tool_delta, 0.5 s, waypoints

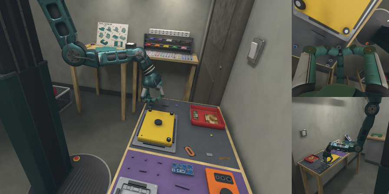R 46 411 711, 0 100 0, -97 0 23, 11, tips 0 -14 135, 12 7 136, -12 7 135. Base. Camera 1305, 3 48 88, 100 -6 0

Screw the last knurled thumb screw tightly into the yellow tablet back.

R688485491499500538489t500506497i491495494m509494493 B500500500
